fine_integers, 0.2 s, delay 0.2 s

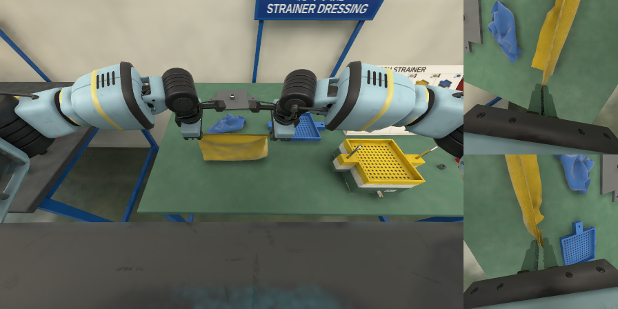R 515 -144 176, 29 1 -96, 96 0 29, 11. L 518 112 177, 29 0 -96, -96 0 -29, 2. Base. Head 0 54. Camera 149 0 572, 58 0 -81, 0 -100 0
51504,-14381,17561,20678,20641,3111,1103,51780,11170,17667,-20686,20654,-3053,201,0,0,0,-14,9505

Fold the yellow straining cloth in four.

48054,-14360,14472,20740,20694,3021,683,48336,11144,14500,-20687,20669,-3037,0,-7,-15,0,-29,9500
